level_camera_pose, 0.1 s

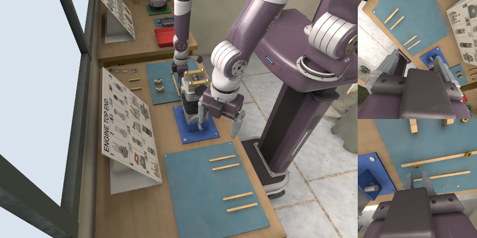R -3 732 897, 0 100 0, -21 0 98, 26. L 104 505 420, 0 100 0, -83 0 56, 94. Base. Camera 787, -2 75 66, 100 2 0
R499683474500600500479500598026 L526626355500600500417500556094 B500500500

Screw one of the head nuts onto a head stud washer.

R499686474
